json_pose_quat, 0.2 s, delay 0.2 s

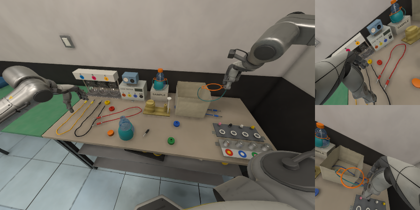R 459 -481 323, 3 10 -99, 79 -62 -4, 8, tips 17 35 123, 18 70 124, 7 49 69, -11 47 61. L 683 253 218, 0 0 -100, -91 40 0, 87, tips 10 1 134, 25 -102 136, 7 -103 136, -11 -103 132. Base. Head -18 42. Camera 134 -26 603, 71 -23 -67, -31 -95 0
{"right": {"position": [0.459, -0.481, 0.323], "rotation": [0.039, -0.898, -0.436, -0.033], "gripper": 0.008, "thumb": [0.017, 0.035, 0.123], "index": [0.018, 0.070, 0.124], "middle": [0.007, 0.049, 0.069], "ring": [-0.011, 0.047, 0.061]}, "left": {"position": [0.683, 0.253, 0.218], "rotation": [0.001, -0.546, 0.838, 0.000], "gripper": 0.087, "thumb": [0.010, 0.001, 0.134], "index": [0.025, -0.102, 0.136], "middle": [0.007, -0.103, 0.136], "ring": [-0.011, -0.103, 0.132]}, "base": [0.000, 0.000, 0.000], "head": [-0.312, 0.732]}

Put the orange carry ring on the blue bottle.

{"right": {"position": [0.465, -0.409, 0.323], "rotation": [0.050, -0.870, -0.488, -0.043], "gripper": 0.000, "thumb": [0.019, 0.051, 0.116], "index": [0.021, 0.053, 0.116], "middle": [0.007, 0.049, 0.068]}, "left": {"position": [0.683, 0.253, 0.217], "gripper": 0.088, "index": [0.025, -0.103, 0.135], "middle": [0.006, -0.103, 0.136]}}
